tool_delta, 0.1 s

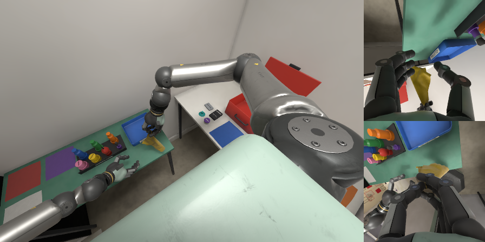R -157 578 341, -33 94 -11, 89 35 29, 0, tips 0 -7 145, 23 -6 143, 0 8 149, -23 -6 144. L -276 707 227, 25 70 67, -73 -32 60, 40, tips 0 30 145, 23 -28 147, 0 -28 146, -23 -28 146. Base. Camera 807, 0 82 57, 100 0 0

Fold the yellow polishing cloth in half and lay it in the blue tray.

Rt500512494i500500500m500485494r500500500 L492505502508496503496t500496500i500505500m500504500r500504500 B500500500
